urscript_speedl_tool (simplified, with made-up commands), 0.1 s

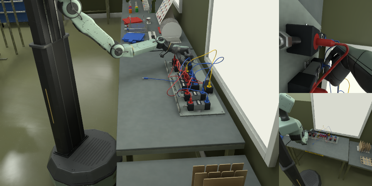R 326 843 1813, 46 54 -71, 87 -11 48, 0, tips 18 45 128, 24 68 133, 8 54 76, -13 51 68. Base. Camera 906, -2 51 86, 100 4 0

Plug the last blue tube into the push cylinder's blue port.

speedl(in_tool([-0.006, 0.001, -0.003, 0.00, 0.00, 0.00]), a=5)
rq_move(254)
set_thumb([-0.013, -0.037, 0.037])
set_index([-0.007, 0.045, 0.043])
set_middle([0.000, -0.005, 0.012])
set_ring([0.000, -0.005, 0.010])
set_base([0.000, 0.000, 0.00])
